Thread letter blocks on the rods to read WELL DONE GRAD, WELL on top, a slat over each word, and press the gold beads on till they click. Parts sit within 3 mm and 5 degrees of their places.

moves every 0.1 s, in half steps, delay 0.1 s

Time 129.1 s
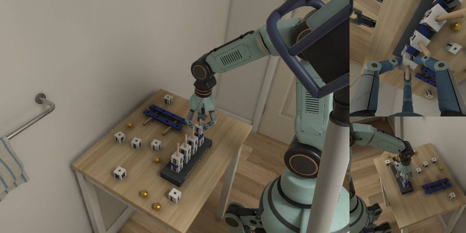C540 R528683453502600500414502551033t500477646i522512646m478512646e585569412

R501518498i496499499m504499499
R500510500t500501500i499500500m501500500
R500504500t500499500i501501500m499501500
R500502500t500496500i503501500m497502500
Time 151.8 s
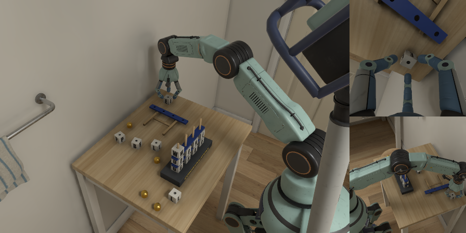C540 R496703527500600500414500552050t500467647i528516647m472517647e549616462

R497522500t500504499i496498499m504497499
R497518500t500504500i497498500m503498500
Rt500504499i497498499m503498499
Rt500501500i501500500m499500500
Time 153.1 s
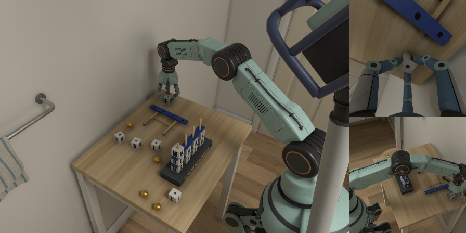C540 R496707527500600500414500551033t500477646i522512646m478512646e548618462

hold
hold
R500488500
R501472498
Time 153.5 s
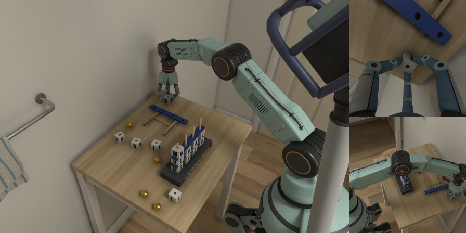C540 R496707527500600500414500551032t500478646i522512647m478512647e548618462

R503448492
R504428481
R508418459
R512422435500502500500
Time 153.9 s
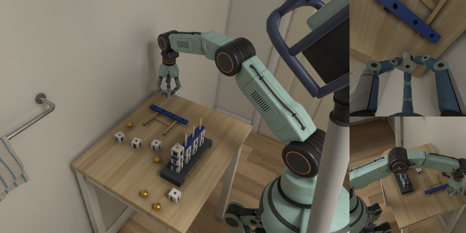C540 R497694524500600500414500551032t500478646i522512647m478512647e550613460

R515432417
R516444406
R517454399
R517458399
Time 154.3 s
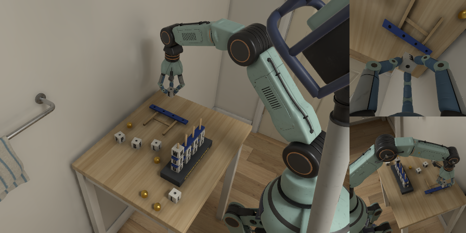C540 R500681506500600501414499552032t500478646i522512647m478512647e556595446

R518460397498502499500
R518462397
R518462397
R518462400
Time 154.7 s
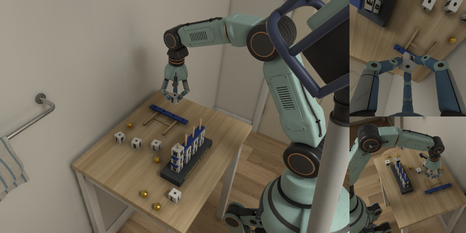C540 R504672483500600501415499552032t500478646i522512647m478512647e565581431

R518464400
R518466397497502500500
R517470394
R517478394
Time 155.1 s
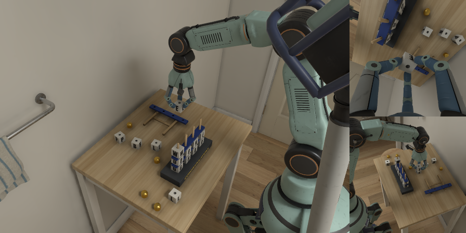C540 R508664461499600501415499553032t500478646i522512647m478512647e576573417

R517486394
R518494397498502499500
R514500412t500502500i494499499m506498498
R511504434
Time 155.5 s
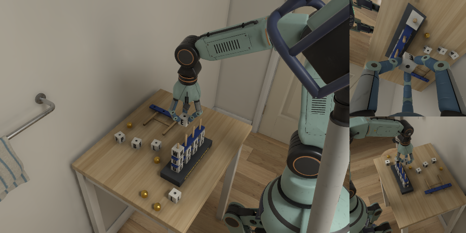C540 R512662439499600501416499554032t500478646i522512647m478512647e587568409

R506506457
R502504477
R500502490
hold
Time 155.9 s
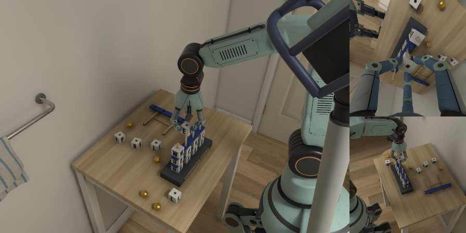C540 R514663431500600501416499554033t500478646i522512647m478512647e591568408

R500500500
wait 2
R500506500
R500512500499500502500
R500518500
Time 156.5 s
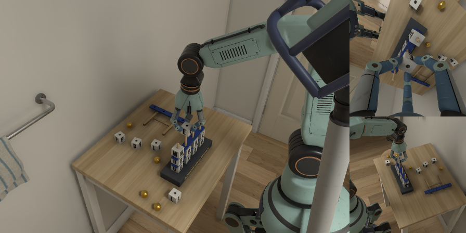C540 R514663431500600500416500554033t500478646i522512647m478512647e591568408

R500524500
R499532502
R500538500
R500536500
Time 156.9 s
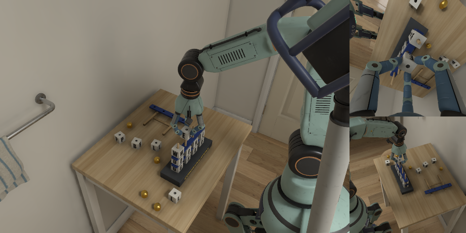C540 R514668431499600500416499554033t500478646i522512647m478512647e589568408

R500530500i494498497
R500524500
R500516500i496498498m505499498
R500508500t500501500i499500500m502500500
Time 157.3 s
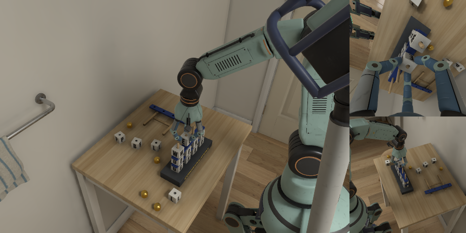C540 R514675431499600500416499554032t500478647i522512647m478512647e586569409

R500504500t500499500i501501501m499501500
Rt500497500i503502501m497501500
Rt500495500i504503500m496502500
hold
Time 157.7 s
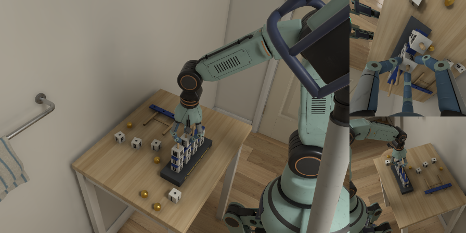C540 R514677431499600500416499554035t500477647i523513647m477513647e586569410

Rt500496500i501501500m499501500
R500498500t500494500i503502500m497502500
R500488500
R500476500
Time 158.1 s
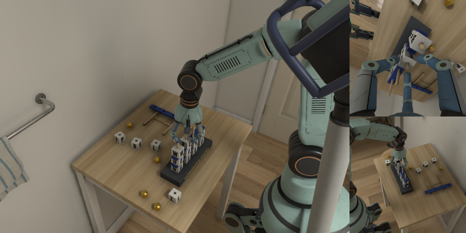C540 R514677431499600500416499554044t500471647i527515647m474515647e586569410

R495460504500498500500i501501499m499501499
R483450513
R461464531500496500500
R439488547500494500500
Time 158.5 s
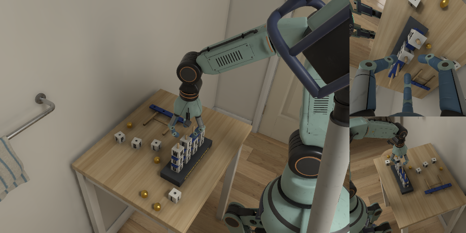C540 R512669432499600500415499553050t500467647i529517647m472516647e588568409

R430526556501494498500
R432556552501494498500
R444580543500494500500
R453594535502494501500
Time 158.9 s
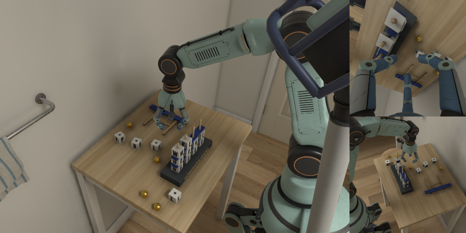C540 R498672442500600500413500549050t500467647i529517646m471516646e572573415

R462598529502492501500
R467594525502492501500
R473580520
R479560515502496501500
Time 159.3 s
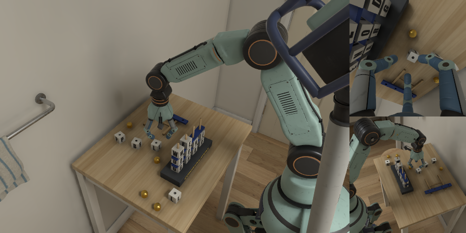C540 R490693449501600500410501545050t500467647i529517646m471516646e557583422

R489538509
R494522505
R498508503
hold
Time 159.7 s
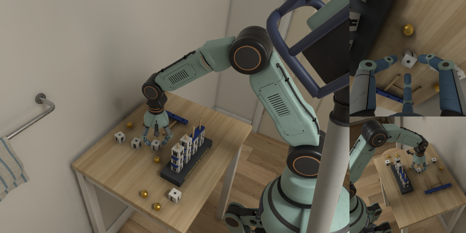C540 R486702451500600500410500543050t500467647i529517646m471516646e551588424

R500500500
hold
R498502499
R498512499
R500520500500498500500t500504500i496498500m504498500
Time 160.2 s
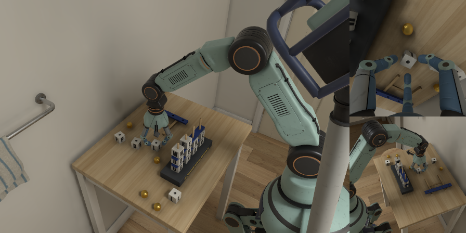C540 R486702452500600500410500543050t500467647i529517646m471516646e551588425

R500522500
R500520500i496498500
Rt500504499i496498499m504498499
R500504500t500501500i501500500m500501500
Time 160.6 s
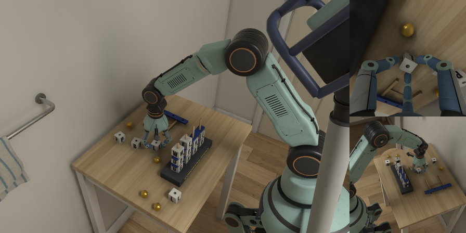C540 R486707452500600500409500542043t500471647i526515646m475514646e549590425

Ri500500501m500500501
Rt500504501i497498501m503498501
Rt500505500
Rt500505500i495497500m505497500
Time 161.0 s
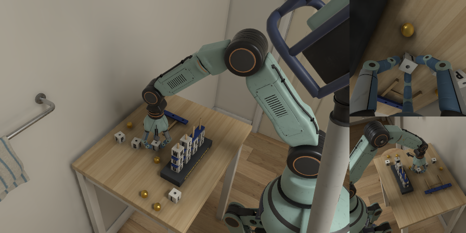C540 R486707452500600500409500542037t500474647i524514647m477513647e549590425

Rt500502499i497499499m503499499
Rt500503499i495498498m505498498
hold
hold
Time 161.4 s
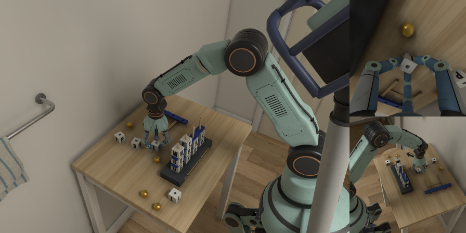C540 R486707452500600500409500542034t500477647i522513647m478512647e549590425

Rt500502499
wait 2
R500488500
R500474500
R503450500499502502500
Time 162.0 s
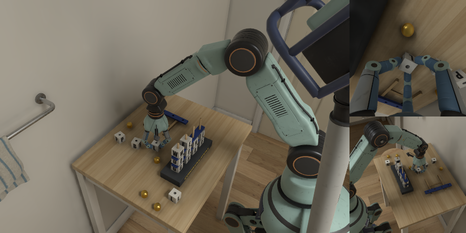C540 R486706452500600500409500542033t500477646i522513647m478512647e549589425

R507428497500504500500
R516410495500506500500
R526400492500506500500
R540400489498506499500
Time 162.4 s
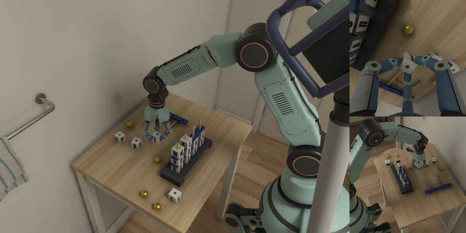C540 R488692451500600500411499545033t500477646i522513647m478512647e556583422

R549406486498508499500
R559414483500508500500
R568422480501506498500
R579442476500506497500
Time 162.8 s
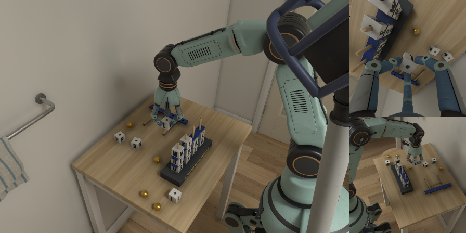C540 R498671448499600500413499549033t500477646i522513647m478512647e572574416

R586462473498506499500
R575484478498506499500
R559498483
R537504490500502497500
